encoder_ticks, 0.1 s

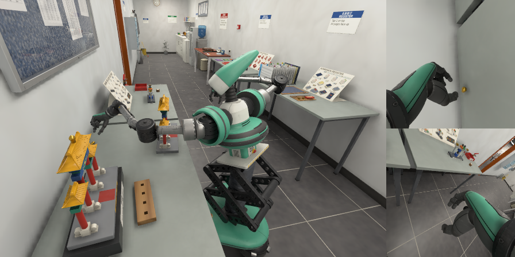R joints 66 114 -30 142 93 -58 38, 423 -298 133, 0 0 -100, 100 9 0, 51, tips 15 14 124, 24 80 125, 7 80 125, -10 41 66, -21 39 59. L joints 101 50 -78 62 35 -71 14, 717 519 69, -11 63 -76, -99 -17 1, 18, tips 15 -24 124, 15 -70 125, 6 -43 74, -10 -40 66, -21 -39 60. Torso joints 112. Base. Camera -368 855 672, 57 -65 -50, -74 -67 3
2795,3347,1701,3661,3111,1389,2475,51,15,14,124,24,80,125,7,80,125,-10,41,66,-21,39,59,3198,2616,1163,2757,2449,1241,2208,18,15,-24,124,15,-70,125,6,-43,74,-10,-40,66,-21,-39,60,112,0,0,2048

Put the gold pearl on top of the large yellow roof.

2795,3347,1701,3661,3111,1389,2476,51,15,13,124,24,80,125,7,80,125,-10,41,66,-21,39,58,3195,2617,1164,2755,2450,1245,2208,19,15,-23,124,15,-71,125,6,-43,74,-10,-40,66,-21,-39,60,112,0,0,2048
